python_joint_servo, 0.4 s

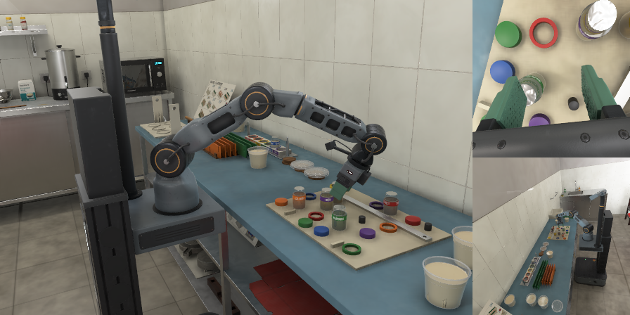R joints 35 52 64 11 90 22, 500 -258 916, -23 40 -89, 86 51 1, 66. Torso joints 467. Base. Camera -267 -1172 1390, 40 87 -30, 90 -43 -4
arm.servo_j([0.603, 0.906, 1.113, 0.200, 1.563, 0.378])
arm.gripper.move(0.066)
torso.move(0.467)
base.move(0.000, 0.000, 0.000)

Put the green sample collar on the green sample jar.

arm.servo_j([0.764, 0.966, 1.052, 0.142, 1.579, 0.283])
